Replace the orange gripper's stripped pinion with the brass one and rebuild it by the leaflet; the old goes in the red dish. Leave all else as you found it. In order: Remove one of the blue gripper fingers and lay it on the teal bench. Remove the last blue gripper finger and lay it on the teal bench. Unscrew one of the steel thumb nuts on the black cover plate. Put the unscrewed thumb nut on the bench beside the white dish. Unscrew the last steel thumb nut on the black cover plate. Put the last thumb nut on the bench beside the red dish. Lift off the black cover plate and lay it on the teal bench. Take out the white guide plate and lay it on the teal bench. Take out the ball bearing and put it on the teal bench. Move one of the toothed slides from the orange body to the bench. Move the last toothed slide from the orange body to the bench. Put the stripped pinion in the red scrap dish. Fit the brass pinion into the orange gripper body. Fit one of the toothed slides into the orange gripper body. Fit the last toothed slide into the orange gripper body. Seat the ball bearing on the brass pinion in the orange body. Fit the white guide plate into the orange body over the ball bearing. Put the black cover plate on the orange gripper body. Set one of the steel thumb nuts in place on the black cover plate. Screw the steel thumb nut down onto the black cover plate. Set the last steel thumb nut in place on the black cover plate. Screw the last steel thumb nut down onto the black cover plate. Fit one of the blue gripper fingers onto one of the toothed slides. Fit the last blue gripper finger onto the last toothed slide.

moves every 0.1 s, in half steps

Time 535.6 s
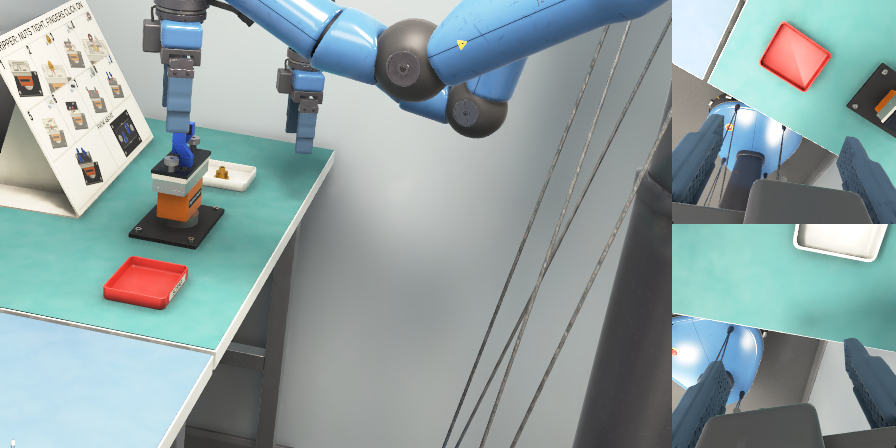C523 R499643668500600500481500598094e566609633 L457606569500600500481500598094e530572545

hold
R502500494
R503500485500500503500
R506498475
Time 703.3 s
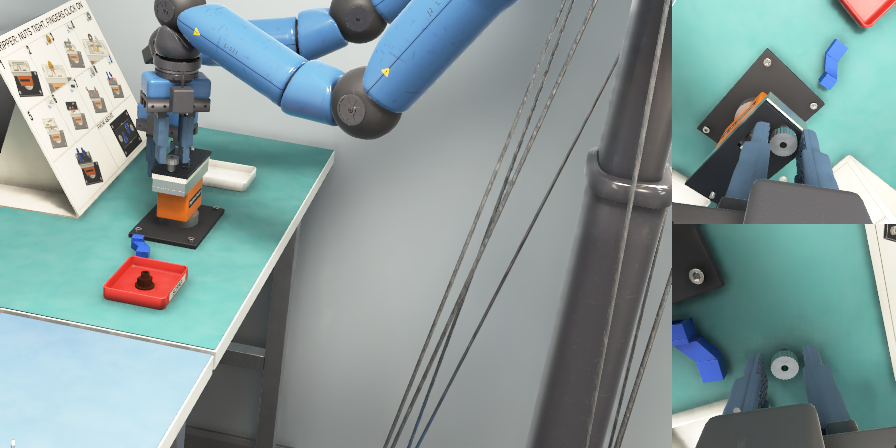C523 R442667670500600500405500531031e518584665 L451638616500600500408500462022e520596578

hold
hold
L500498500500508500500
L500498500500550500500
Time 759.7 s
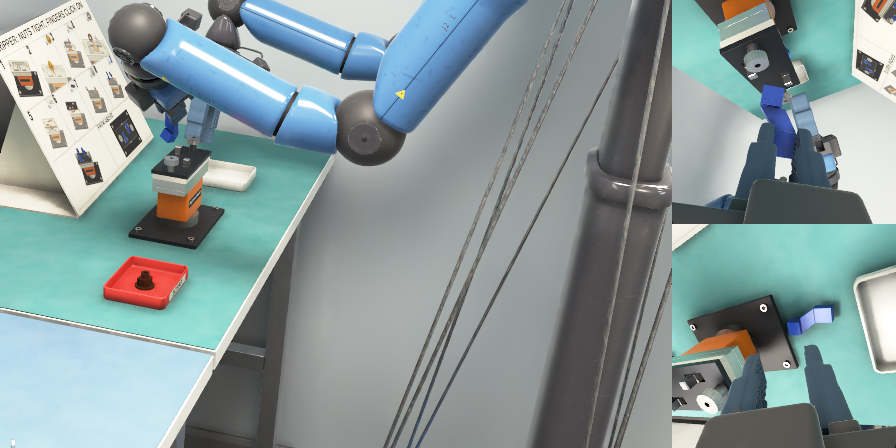C523 R456646660486592464523538590034e542601668 L451619618512566575418464545017e521599562

R500528510502408543500 L512544535497450434500
R500530510502410546500 L506546519497464452500
R500532510503410548500 L503532507498478472500
R500534507503412551500 L500518500499490487500
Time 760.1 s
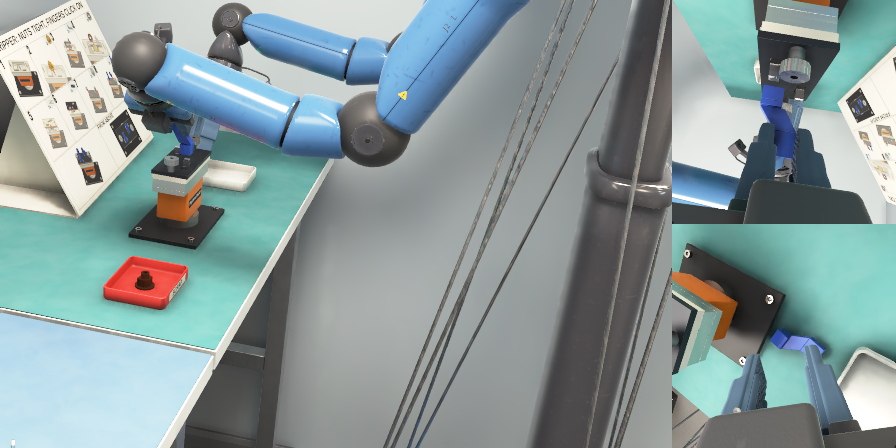C523 R456652662484588456457534584034e543601671 L453627623515562577402497521017e522600563

R499536504503416551500
R500536503504428547500
R500534503504444539500 L500498500
R500526500503468524500
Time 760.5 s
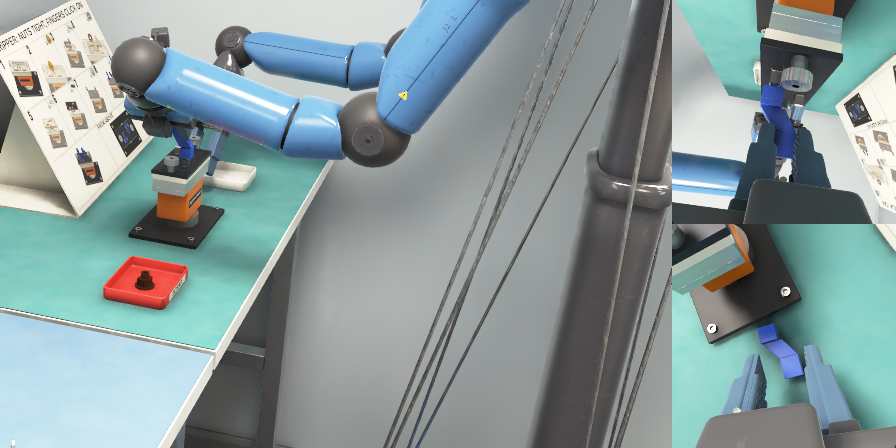C523 R456661663481582446408504539034e543601673 L453628623515562577402501518017e522600563

R500516500501488508500
R500506500502498501500
hold
hold
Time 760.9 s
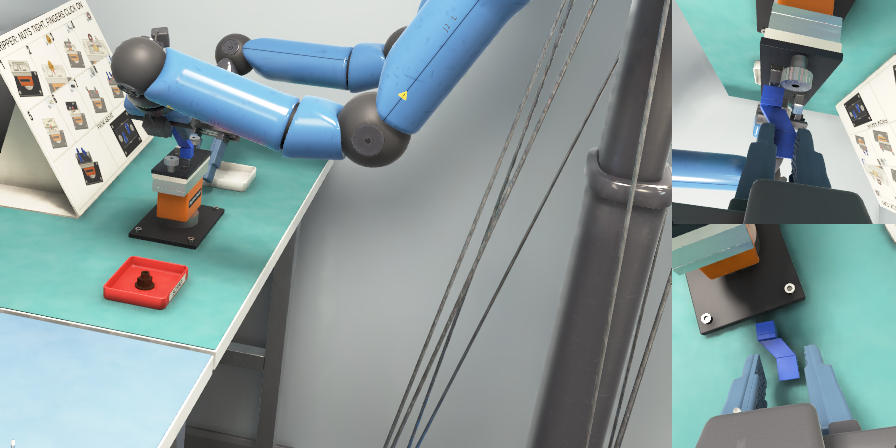C523 R456663663481582446406500534034e543600673 L453628623515562577402500518017e522600563

hold
R502512501 L502502501
R500524500 L502504501
R500524500 L500506500
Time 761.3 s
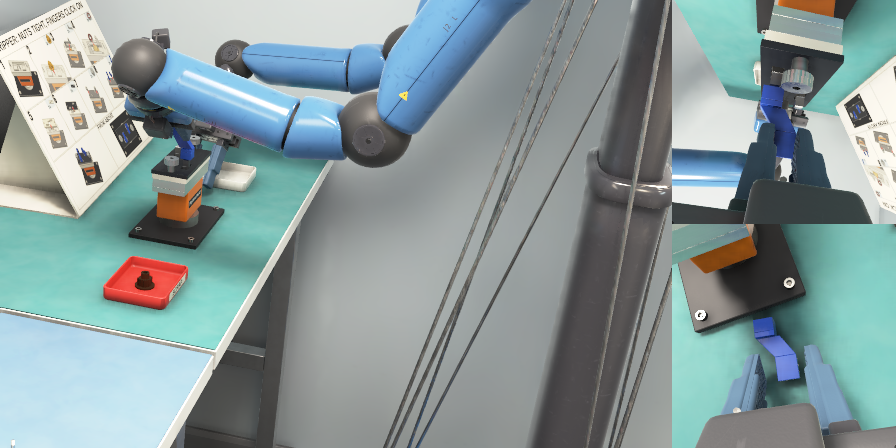C523 R456666663481582446406500534034e542600673 L453629623515562577402500518017e522600563

R500516500 L500508500
L500506497
R500500500 L501504496
L503504500
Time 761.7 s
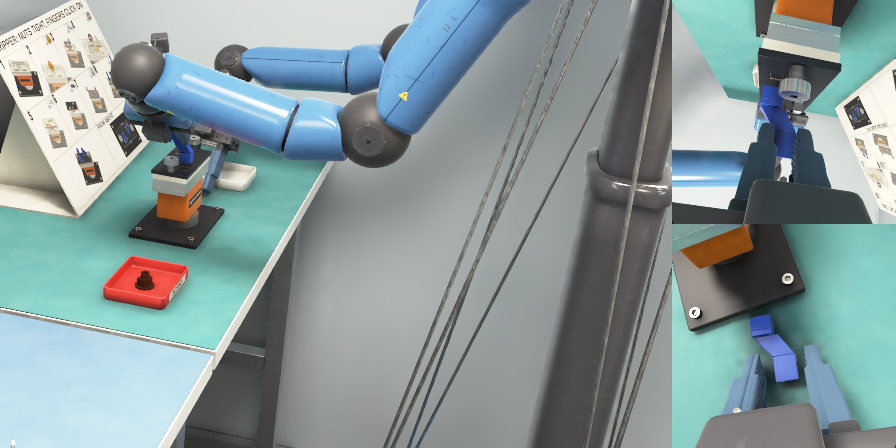C523 R456668663481582446406500534034e541600673 L452630623515562577402500518017e522600563

L502504504
hold
L500500500
hold
L501500498
